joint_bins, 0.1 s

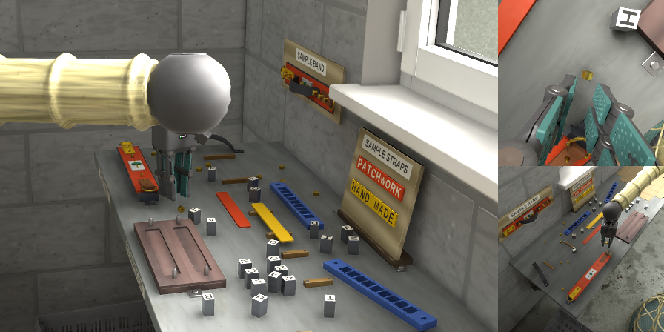R joints 97 45 76 122 -90 -80 -30, 603 -110 46, 0 0 -100, -96 -29 0, 22. Torso joints 490. Camera 88 -1552 612, 41 86 -32, 91 -42 4

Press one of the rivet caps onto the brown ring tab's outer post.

128 128 128 128 128 128 128 50 128
